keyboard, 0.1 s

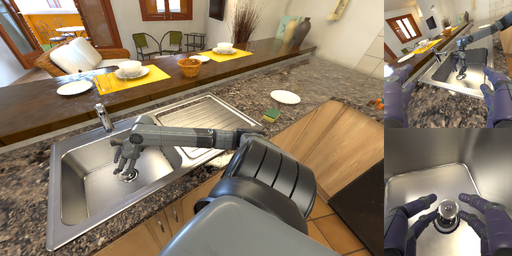R -350 627 432, -55 81 -20, -35 0 94, 47, tips 22 -33 176, 22 33 176, -22 33 176, -22 -33 176. L -521 343 125, 37 29 88, 82 33 -46, 151, tips 22 88 176, 22 -88 176, -22 -88 176, -22 88 176. Camera 1446, 0 66 75, 100 0 0

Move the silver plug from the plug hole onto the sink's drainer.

R> a1
